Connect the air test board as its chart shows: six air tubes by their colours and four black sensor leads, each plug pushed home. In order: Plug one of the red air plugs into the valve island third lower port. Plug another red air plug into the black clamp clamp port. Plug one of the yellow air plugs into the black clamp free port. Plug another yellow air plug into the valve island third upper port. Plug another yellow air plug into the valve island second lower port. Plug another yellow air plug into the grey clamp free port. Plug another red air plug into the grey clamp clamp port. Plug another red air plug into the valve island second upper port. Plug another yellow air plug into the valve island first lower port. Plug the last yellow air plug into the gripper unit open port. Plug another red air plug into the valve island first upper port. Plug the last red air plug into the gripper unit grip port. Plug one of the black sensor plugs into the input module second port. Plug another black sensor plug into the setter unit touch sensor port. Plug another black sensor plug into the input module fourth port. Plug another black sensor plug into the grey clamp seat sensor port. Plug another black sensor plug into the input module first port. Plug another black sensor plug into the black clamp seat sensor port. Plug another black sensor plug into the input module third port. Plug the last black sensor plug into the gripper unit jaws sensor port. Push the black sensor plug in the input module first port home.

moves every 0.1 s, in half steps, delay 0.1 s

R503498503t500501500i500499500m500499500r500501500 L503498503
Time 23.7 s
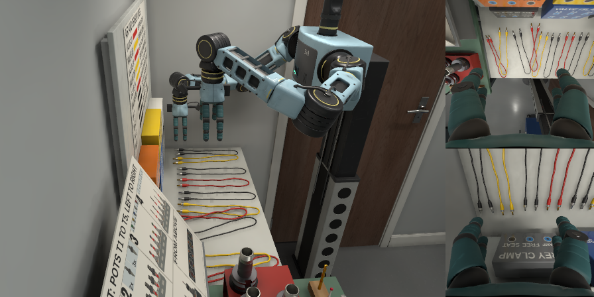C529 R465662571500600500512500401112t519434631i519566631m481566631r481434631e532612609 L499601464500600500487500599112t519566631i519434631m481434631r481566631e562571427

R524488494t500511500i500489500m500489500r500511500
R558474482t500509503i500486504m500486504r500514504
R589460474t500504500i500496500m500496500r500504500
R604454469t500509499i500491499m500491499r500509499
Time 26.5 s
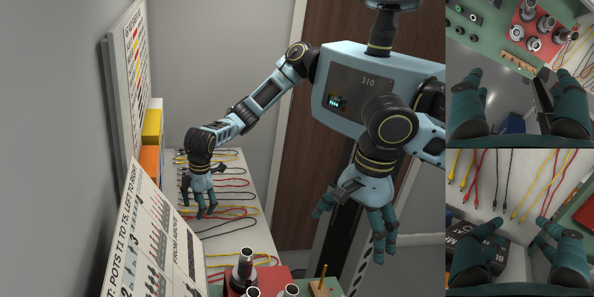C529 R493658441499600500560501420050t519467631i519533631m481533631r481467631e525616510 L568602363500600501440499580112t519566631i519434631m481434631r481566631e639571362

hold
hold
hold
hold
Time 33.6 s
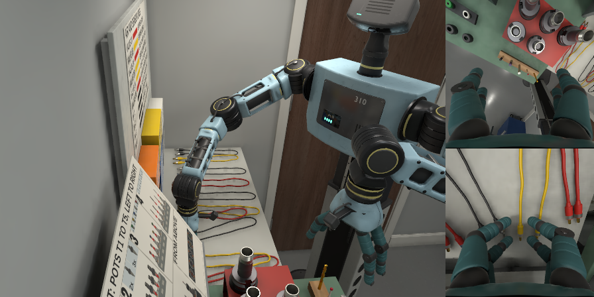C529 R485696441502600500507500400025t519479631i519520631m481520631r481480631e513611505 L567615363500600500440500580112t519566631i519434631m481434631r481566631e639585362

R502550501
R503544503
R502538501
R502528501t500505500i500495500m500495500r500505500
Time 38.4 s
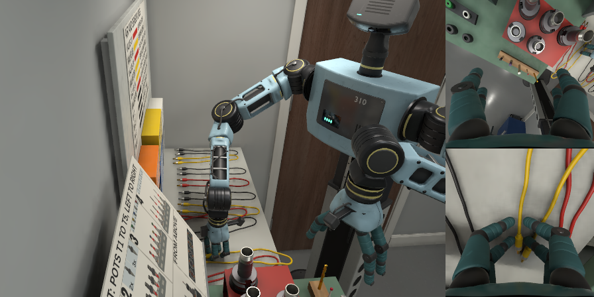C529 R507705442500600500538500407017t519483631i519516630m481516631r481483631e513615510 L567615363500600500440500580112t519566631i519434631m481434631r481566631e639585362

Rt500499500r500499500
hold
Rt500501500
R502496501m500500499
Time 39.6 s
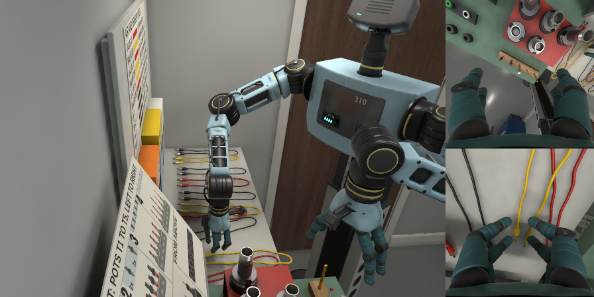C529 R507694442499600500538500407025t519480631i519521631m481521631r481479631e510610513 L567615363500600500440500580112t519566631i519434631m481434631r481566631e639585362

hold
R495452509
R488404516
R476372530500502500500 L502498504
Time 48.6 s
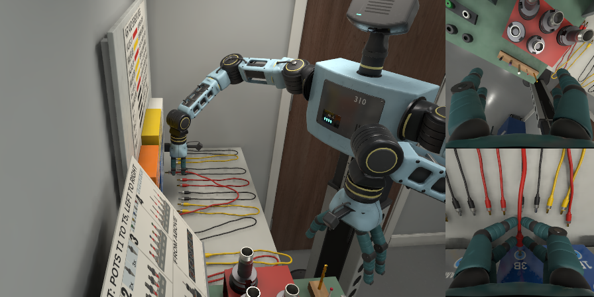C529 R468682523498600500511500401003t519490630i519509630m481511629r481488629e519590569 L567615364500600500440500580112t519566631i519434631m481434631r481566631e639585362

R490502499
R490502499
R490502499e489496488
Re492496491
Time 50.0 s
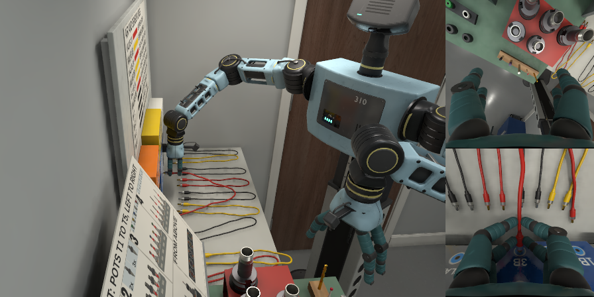C529 R465682523497600500512500401003t519490630i519509630m481511629r481488629e517590566 L567615364500600500440500580112t519566631i519434631m481434631r481566631e639585362

R484498497
R481500497
R479500497i500477487
R477500496
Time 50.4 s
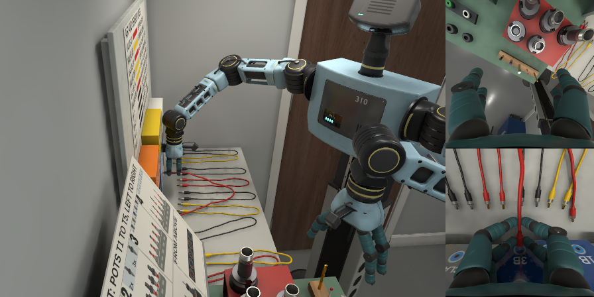C529 R464682523497600500512500401003t519490630i519509630m481511629r481488629e517591566 L567615364500600500440500580112t519566631i519434631m481434631r481566631e639585362

R479500497m500480489
R480500498r500520490
R480502498
R480502498
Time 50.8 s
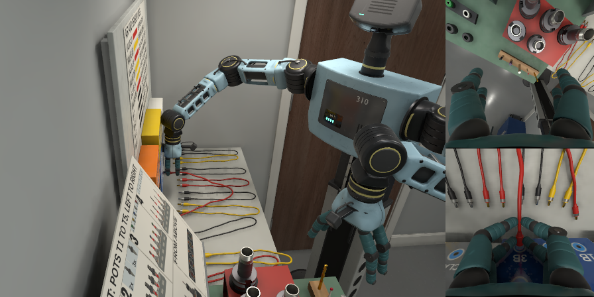C529 R463682523498600500512500401003t519490630i519509630m481511629r481488629e516591564 L568615364500600500440500580112t519566631i519434631m481434631r481566631e639585362

Rm500480490
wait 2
R493502499t500515493i500478488m500481490r500519490
R503500500500500500500t500507496i500487494m500489495r500512495
R503500500t500496500i500502499m500502500r500499500
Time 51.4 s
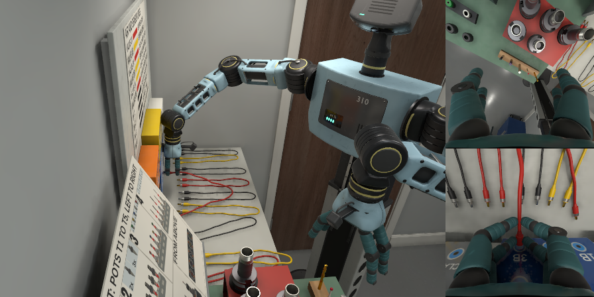C529 R463682523497600500512500401003t519490630i519509630m481511629r481488629e516591565 L568615364500600500440500580112t519566631i519434631m481434631r481566631e639585362

R503498500t500490501i500511501m500509502r500492502
R510486501t500489501i500513501m500510502r500491502
R524470503m500510502r500491502
R554452499500498500500i500505501m500504501r500496501
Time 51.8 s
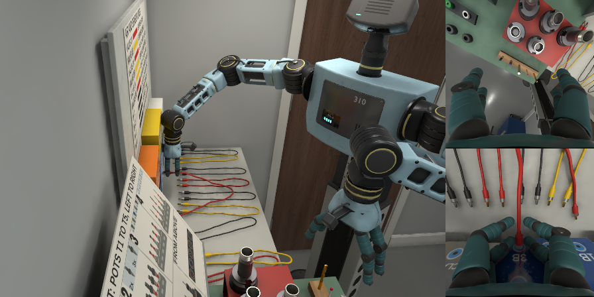C529 R463681522498600500512500401021t519481631i519518631m481518631r481481631e517590567 L566616364500600500440500580112t519566631i519434631m481434631r481566631e639585362

R583440490500494500500t500499500m500501500r500499500
R604436472500488497500t500501500
R611442449500482497500
R601458418501474496500r500501500
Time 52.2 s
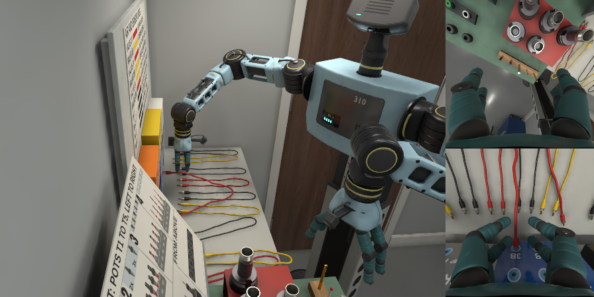C529 R474672521497600500515500401026t519479631i519521631m481521631r481479631e522586573 L567615364500600500440500580112t519566631i519434631m481434631r481566631e639585362

R585476391500468494500
R566504379501464493500
R547532382500466494500
R528566407501472496500
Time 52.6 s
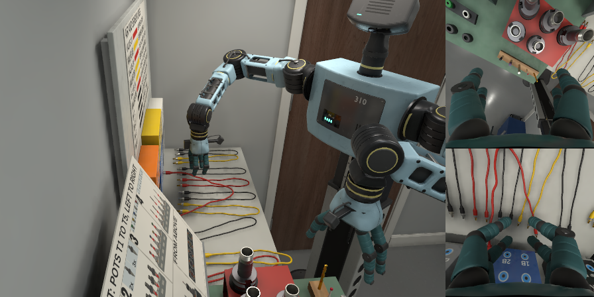C529 R490668502500600500534500406025t519480631i519521631m481521631r481479631e517589567 L567615364500600500440500580112t519566631i519434631m481434631r481566631e639585362

R510592434500480497500e460544425
R493606459498486499500
R477604475499490502500
R454584483499494502500
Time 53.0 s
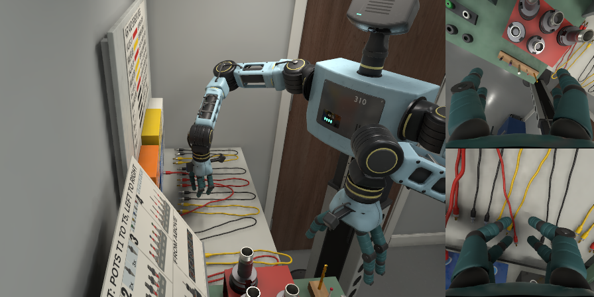C529 R492681491502600501545500411025t519480631i519521631m481521631r481480631e512595557 L567615364500600500440500580112t519566631i519434631m481434631r481566631e639585362

R430558486
R411536489
R407522491
R433510494
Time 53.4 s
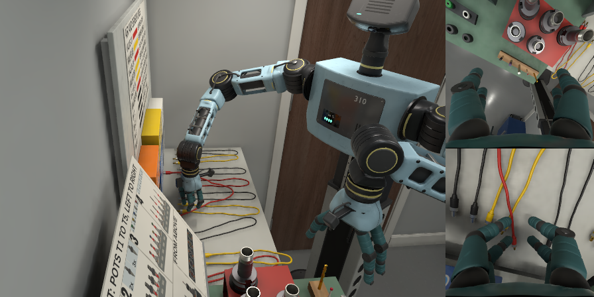C529 R480694487503600501547500412025t519480631i519521631m481521631r481480631e509602545 L567615364500600500440500580112t519566631i519434631m481434631r481566631e639585362

hold
hold
hold
R500500503
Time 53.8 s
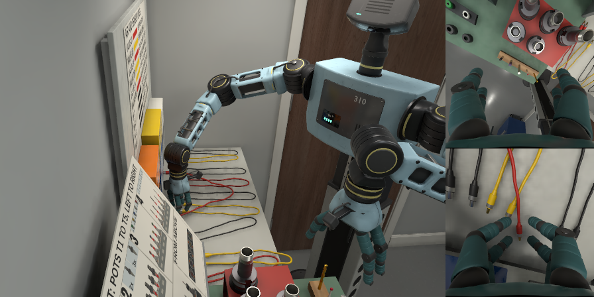C529 R473695487502600501547500412025t519480631i519521631m481521631r481480631e509603543 L567615364500600500440500580112t519566631i519434631m481434631r481566631e640585362

hold
hold
R500520494500498500500
R498540487
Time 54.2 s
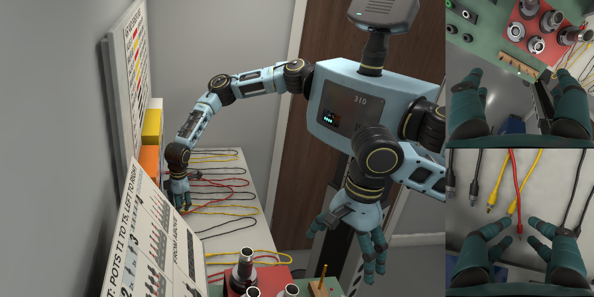C529 R473695487502600501547500412025t519480631i519521631m481521631r481480631e509603542 L567615364500600500440500580112t519566631i519434631m481434631r481566631e639585362

R499548486500496500500
R498546490
R500538494
R503530500
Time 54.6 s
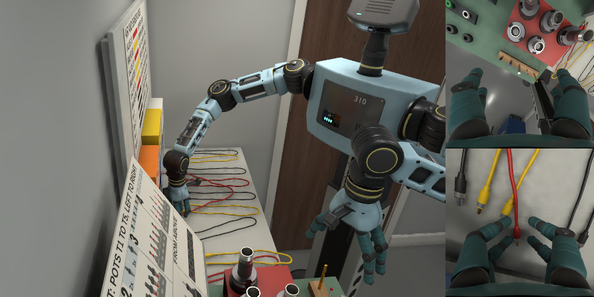C529 R472703485502600501549500413025t519480631i519521631m481521631r481480631e509608537 L567615364500600500440500580112t519566631i519434631m481434631r481566631e639585362

R506520511
R508512521
R508514521
R505516515t500504500i500495499m500495500r500504500
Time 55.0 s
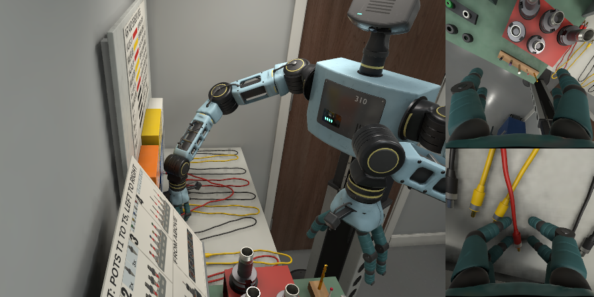C529 R473706485501600500549500413025t519480631i519521631m481521631r481481631e510608538 L567615363500600500440500580112t519566631i519434631m481434631r481566631e640585362

Ri500491500m500490500
Rt500504500i500490500
Rt500504500i500496500m500495500r500504500
Rt500504500i500496500m500495500
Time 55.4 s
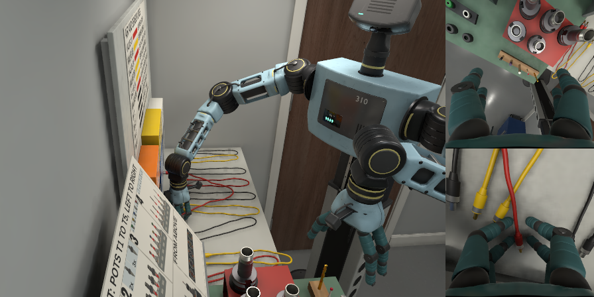C529 R473705486501600499549499413015t519483631i519514631m481518631r481484631e510608538 L567615363500600500440500580112t519566631i519434631m481434631r481566631e639585362

Rt500504500m500495500r500504500
Rt500504500
R502512510t500504500
R502508510t500504500i500495500r500504500
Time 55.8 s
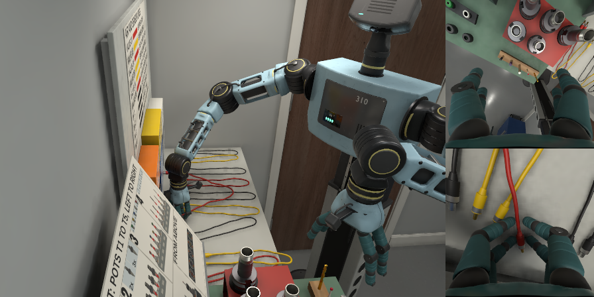C529 R473705486501600499549499413010t519486631i519512631m481519631r481487631e510608538 L567615363500600500440500580112t519566631i519434631m481434631r481566631e639585362

R502502510t500500501r500499500
R502496510t500498500i500495500m500497500e496490499
R502482510i500495500m500499500
R502468504i500494500m500501500
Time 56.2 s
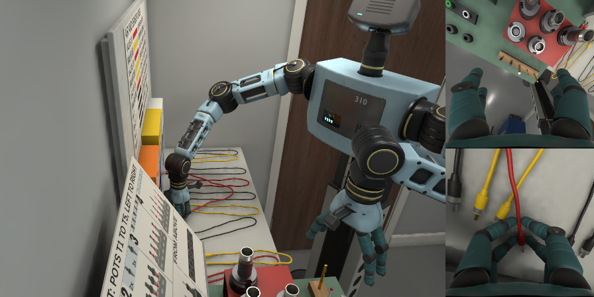C529 R473705487501600500549499413005t519487631i519509632m481516631r481487631e509607539 L567616363500600500440500580112t519566631i519434631m481434631r481566631e639585362

R503470503i500494500
Ri500493500
Rt500505498i500493496m500492497r500506498
Rt500511496i500486492m500484494r500513495
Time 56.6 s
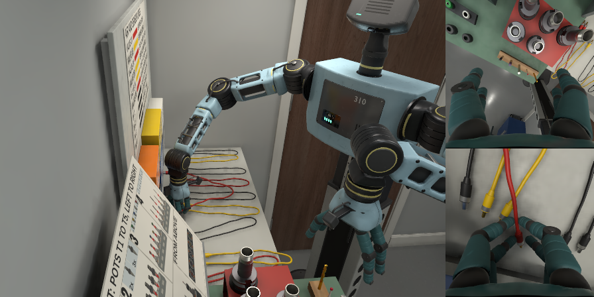C529 R473701487501600501549500413004t519485631i519505632m481517631r481487631e509605541 L567615364500600500440500580112t519566631i519434631m481434631r481566631e639585362

Rt500515494i500481488m500479491r500519492
Ri500481488m500485493r500514493
R503498500i500482490m500490496r500509496
R503500500t500509497i500488494m500497499r500503499
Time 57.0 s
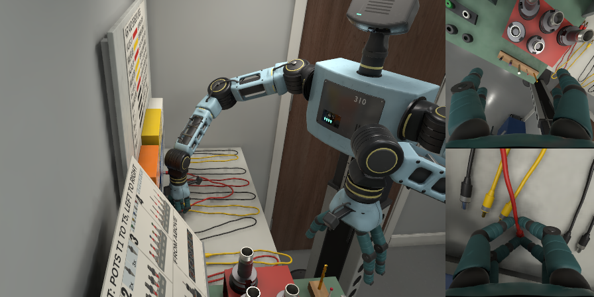C529 R473701487502600501549500413003t519485631i519505632m481507628r481495628e509605540 L567615364500600500440500580112t519566631i519434631m481434631r481566631e639585362

R502514501t500507498i500491495m500500501r500500501
R502532501r500501500
R502532501t500504498i500495496m500502500r500498500
R502522501t500498499i500506498m500507501r500492501
